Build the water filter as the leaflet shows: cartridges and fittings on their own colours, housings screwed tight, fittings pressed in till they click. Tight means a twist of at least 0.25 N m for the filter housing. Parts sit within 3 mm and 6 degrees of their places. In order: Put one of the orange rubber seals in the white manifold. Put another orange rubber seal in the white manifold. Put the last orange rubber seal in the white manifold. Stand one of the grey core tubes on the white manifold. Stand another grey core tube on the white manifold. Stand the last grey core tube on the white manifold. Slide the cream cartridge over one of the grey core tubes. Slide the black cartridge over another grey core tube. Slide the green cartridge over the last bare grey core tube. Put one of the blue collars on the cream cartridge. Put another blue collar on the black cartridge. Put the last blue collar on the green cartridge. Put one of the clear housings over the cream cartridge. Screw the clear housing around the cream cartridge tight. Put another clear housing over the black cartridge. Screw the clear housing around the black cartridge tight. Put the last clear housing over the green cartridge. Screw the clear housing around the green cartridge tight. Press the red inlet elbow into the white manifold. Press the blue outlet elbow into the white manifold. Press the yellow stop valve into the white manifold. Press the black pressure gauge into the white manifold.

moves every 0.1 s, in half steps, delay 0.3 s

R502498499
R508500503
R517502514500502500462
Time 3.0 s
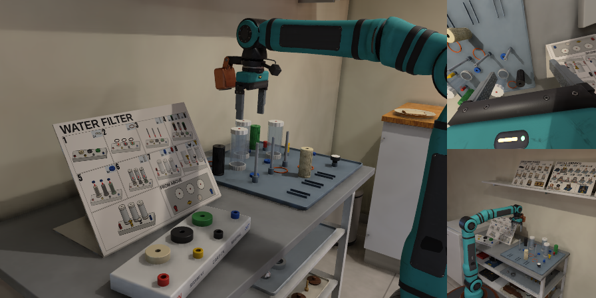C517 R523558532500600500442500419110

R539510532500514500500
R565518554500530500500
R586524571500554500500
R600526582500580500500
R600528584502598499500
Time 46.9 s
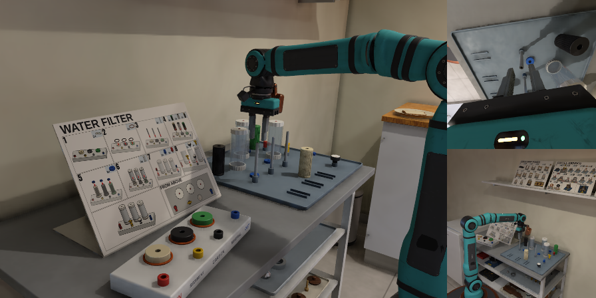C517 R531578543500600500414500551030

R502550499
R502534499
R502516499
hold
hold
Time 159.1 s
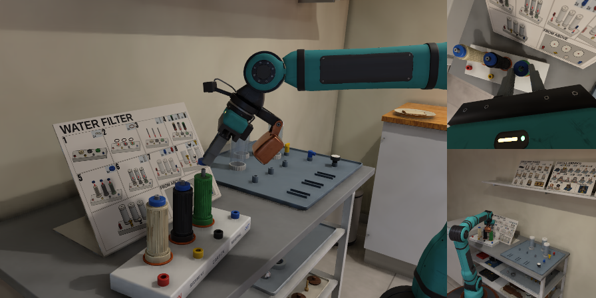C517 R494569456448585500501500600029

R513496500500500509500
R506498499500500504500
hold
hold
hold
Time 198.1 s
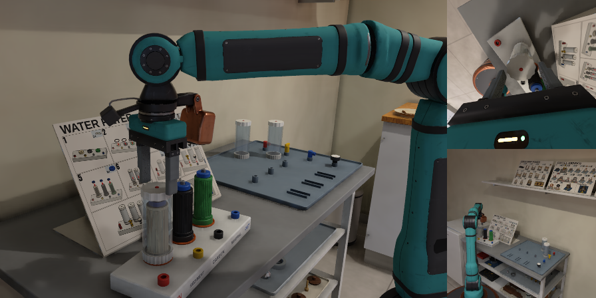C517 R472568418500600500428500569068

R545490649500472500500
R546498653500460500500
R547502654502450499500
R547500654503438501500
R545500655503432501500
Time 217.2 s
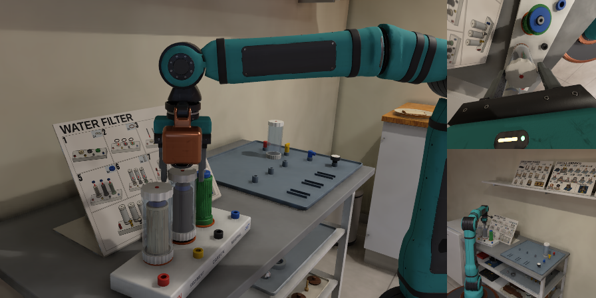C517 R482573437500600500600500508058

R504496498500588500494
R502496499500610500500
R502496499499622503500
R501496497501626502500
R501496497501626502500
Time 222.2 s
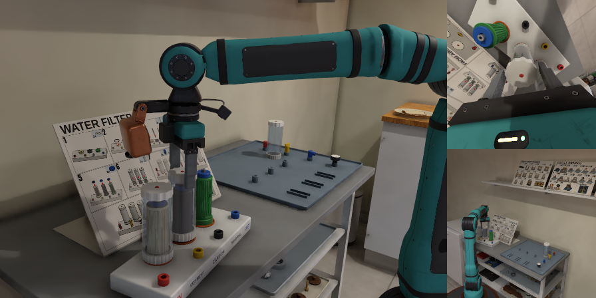C517 R482574436499600500555500417069

R503498501499392498500
R503498501500418500500
R502498499500454500500
R504496498500480500500
hold
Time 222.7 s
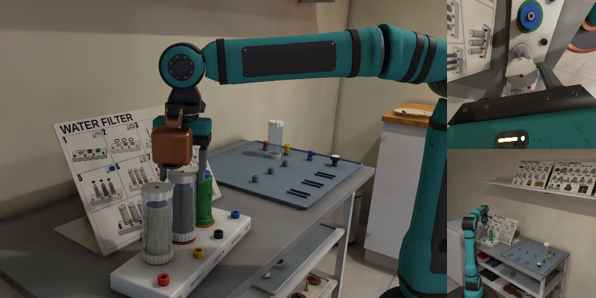C517 R482574436500600500600500497069

R503498501
hold
R503498501
hold
R504496500500500500483
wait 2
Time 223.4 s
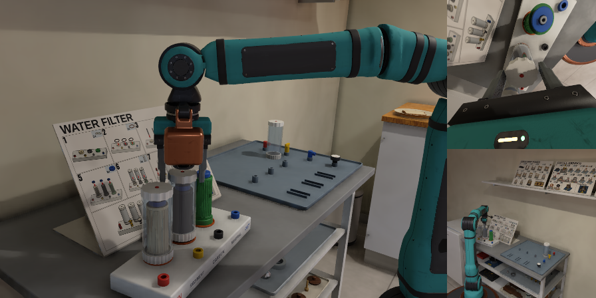C517 R482574436500600500599500512069

hold
R503498501500514500500
R503498501500540500500
R503498501500572500500
R503498501500600500500
R503498501500618500500
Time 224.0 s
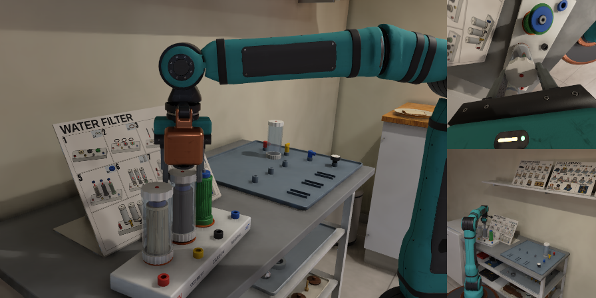C517 R482574436500600500600500510058

R503498501500624500500
R504498500500626500500
R504498500500626500500
R504498500500626500500
R504498500500626500500
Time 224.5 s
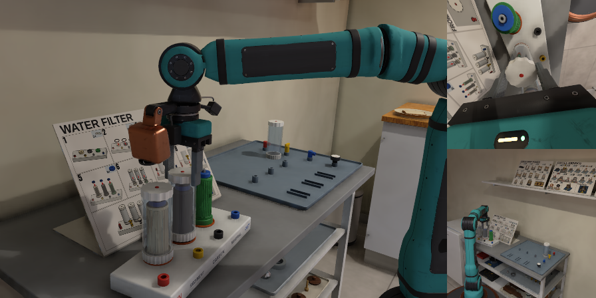C517 R482574436500600500579500438058

R504498500500626500500
R504498500500626500500
R504498500502626499500
R504498500502626499500
R504498500502626499500
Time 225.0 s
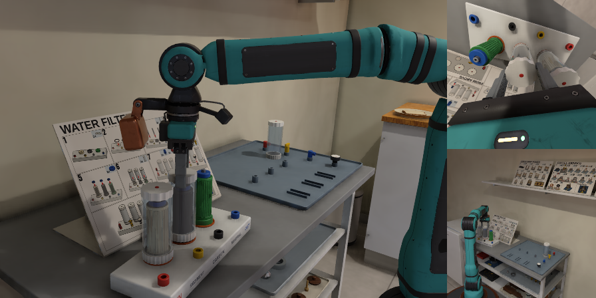C517 R482574436500600500490500400058

R504498500502626499500
R504498498502626499500
R504498498500626500500
R504498498500624500500
R504498498500624500500
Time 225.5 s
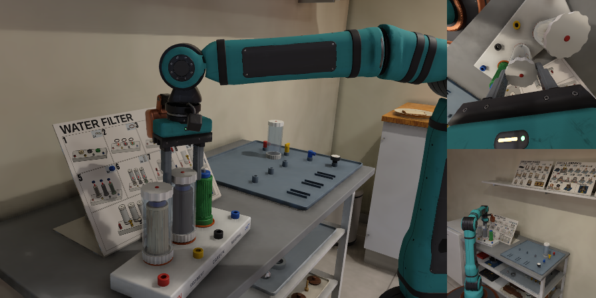C517 R482574436500600500411500455058

R504498498499626498500
R504498498499626498500
R504498498500620500500
R502498499500606500500
R502498499500582500500
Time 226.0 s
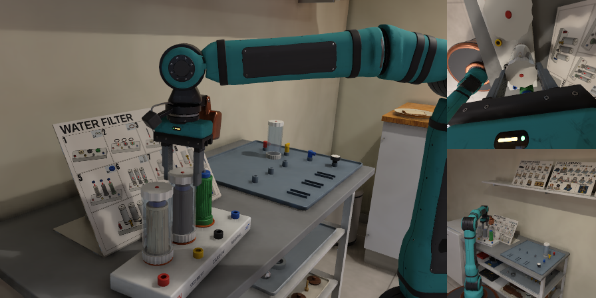C517 R482574436500600500414500550058

R502498499500556500500
R502498499500530500514
R502498499500514500510
hold
hold
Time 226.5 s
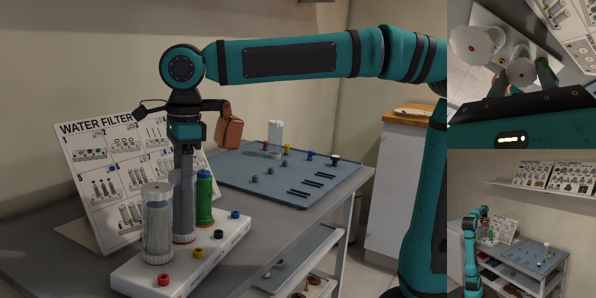C517 R482574436500600500472500596058

R503498501500486500500
R503498501500460500500
R503498501500430500500
R504496500500404500500
R504496500500388500500
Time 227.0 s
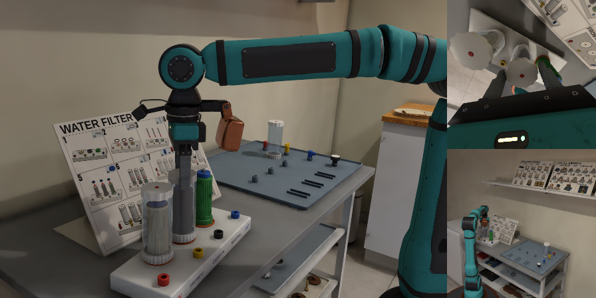C517 R482574436500600500477500597068

R504496500500382500500
R503498501500380500500
R502498499500380500500
R502498499500378500500
R503498501500380500500
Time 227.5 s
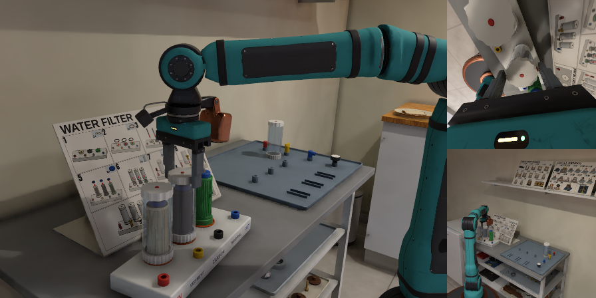C517 R482574436500600500418500557068

R503498501500380500500
R503498501498380501500
R503496501498380501500
R503496501498380501500
R503496501501380502500
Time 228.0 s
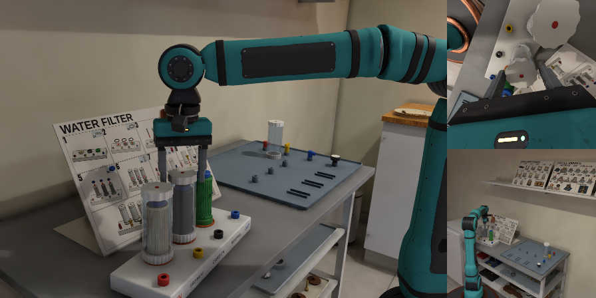C517 R482574436501600501406501465068

R504498498501380502500
R504498500500380500500
R503498501500380500500
R501498502498380501500
R503496501498378501500
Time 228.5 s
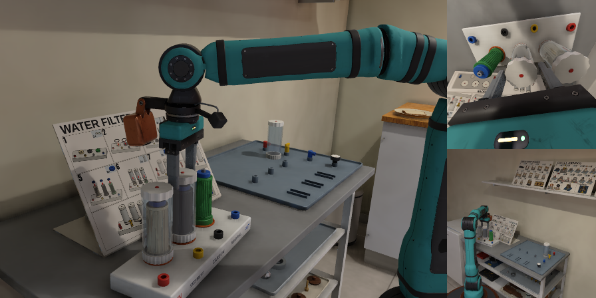C517 R482574436500600501474501403068

R503496501500378500500
R503496501500380500500
R502498499500380500500
R503498501499380498500
R503498501500392500500
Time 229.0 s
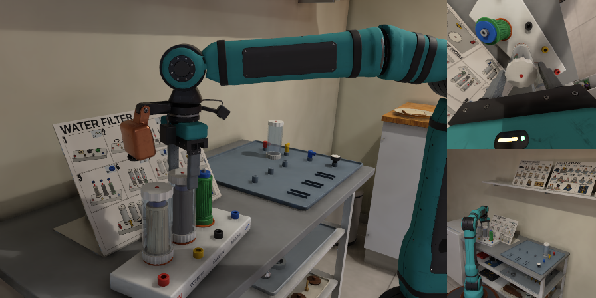C517 R482574436500600500565500424068

R503498501500412500500
R504498498500442500500
R504498498500470500500
hold
R503496501
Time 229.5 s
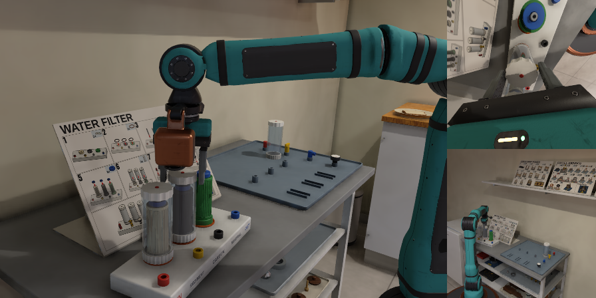C517 R482574436500600500600500501068

hold
hold
R503498501500500500482
hold
hold
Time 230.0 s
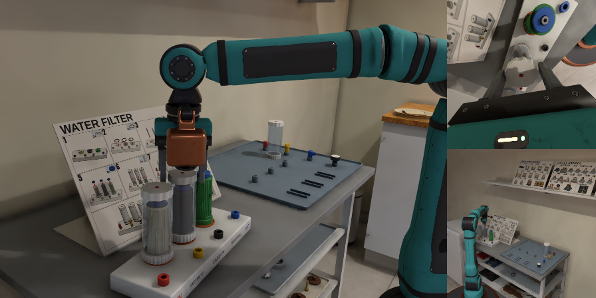C517 R482574436500600500599500515068

R503498501
R503498501500514500500
R503498501500538500500
R503498501500570500500
R503498501500596500500
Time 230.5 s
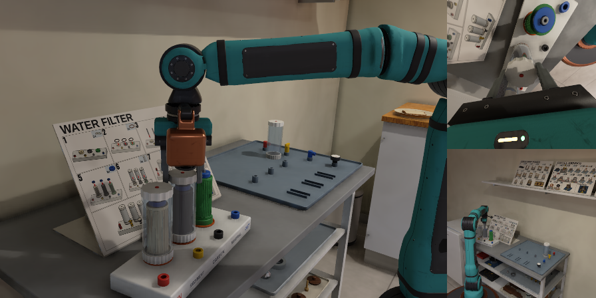C517 R482574436500600500599500515057

R503498501500612500500
R503498501500618500500
R503498501500620500500
R503498501500620500500
R503498501500620500500
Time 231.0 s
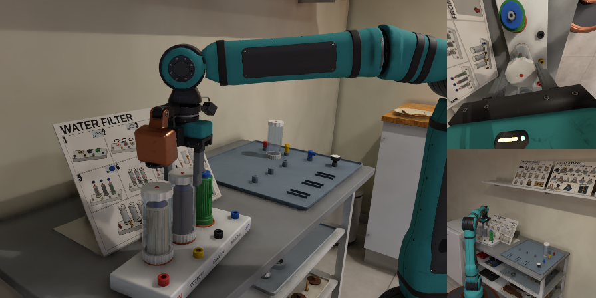C517 R482574436500600500588500452057

R503498501500620500500
R503498501500622500500
R503498501500622500500
R503498501500620500500
R502498499501620502500
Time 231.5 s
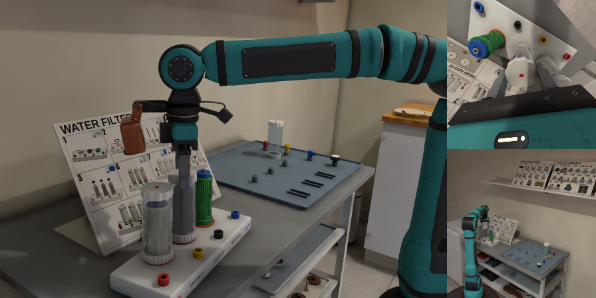C517 R482574436500600500511500401057

R502498499501620502500
R502498499500620500500
R502498499500620500500
R502498499500620500500
R502498499500622500500
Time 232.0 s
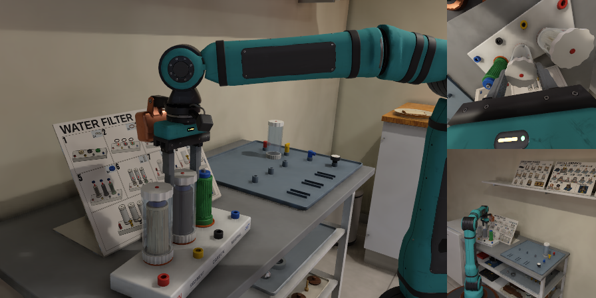C517 R482575436500600500425500434057

R502498499500622500500
R502498499500614500500
R502498499500600500500
R502498499500580500500
R502498499500560500500
